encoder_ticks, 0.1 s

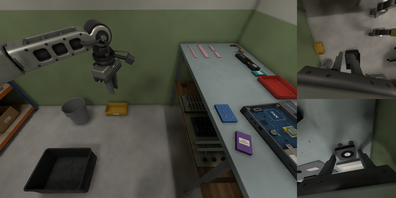R joints 53 95 -106 44 -69 76 133, 43 -742 867, -47 6 -88, -13 -99 0, 68. L joints 85 30 -83 85 -95 93 -54, 500 129 977, 1 -1 -100, -95 32 -1, 24. Torso joints 437. Base. Camera 120 -2 1311, 69 -2 -72, -3 -100 0
2652,3126,841,2554,1265,2913,3556,68,3010,2391,1104,3020,966,3109,1432,24,437,0,0,2048

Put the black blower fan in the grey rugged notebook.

2651,3125,841,2551,1267,2913,3555,16,3010,2391,1104,3020,966,3110,1432,24,437,0,0,2048
